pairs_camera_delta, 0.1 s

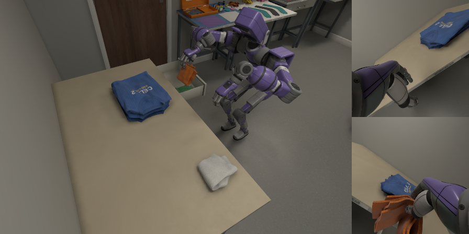R 64 -333 1319, -34 76 55, -81 6 -59, 6, tips 16 39 123, 20 60 126, 4 59 125, -13 55 122. L 248 -88 1138, -2 69 73, 87 -34 35, 42, tips 15 -18 124, 21 -75 126, 4 -76 125, -13 -76 122. Base. Camera 1697, 2 -69 -73

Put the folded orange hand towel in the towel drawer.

R: position x=+0 y=+0 z=+0 grip=-6 thumb thumb_x=+2 thumb_y=+24 thumb_z=-11 index index_x=+0 index_y=-17 index_z=-7 middle middle_x=+1 middle_y=-7 middle_z=-3 ring ring_x=+0 ring_y=+0 ring_z=+0 | L: position x=+0 y=+1 z=+0 grip=+1 thumb thumb_x=+0 thumb_y=+0 thumb_z=+0 index index_x=+0 index_y=+0 index_z=+0 middle middle_x=+0 middle_y=+0 middle_z=+0 ring ring_x=+0 ring_y=+0 ring_z=+0 | base forward=-6 left=-32 turn_left=+0.0
